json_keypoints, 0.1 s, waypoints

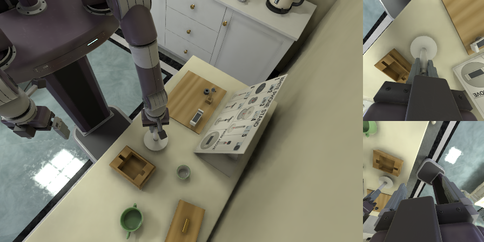R 300 -214 1094, 1 0 -100, -71 -70 -1, 94. L 449 76 933, 0 0 -100, 61 79 -1, 20. Base. Camera 715 -154 1694, -25 38 -89, 72 69 9
{"right": {"points": [298.8, -214.3, 1213.9, 340.1, -174.0, 1094.3, 259.1, -254.2, 1093.5]}, "left": {"points": [450.0, 76.1, 1052.6, 461.7, 91.5, 932.4, 437.2, 59.7, 932.7]}, "base": [0.0, 0.0, 0.000]}

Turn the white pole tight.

{"right": {"points": [299.3, -213.5, 1214.0, 340.0, -173.3, 1094.1, 259.2, -253.8, 1093.9]}, "left": {"points": [449.8, 76.3, 1047.4, 455.8, 83.8, 927.3, 443.4, 68.1, 927.4]}, "base": [0.0, 0.4, 0.000]}
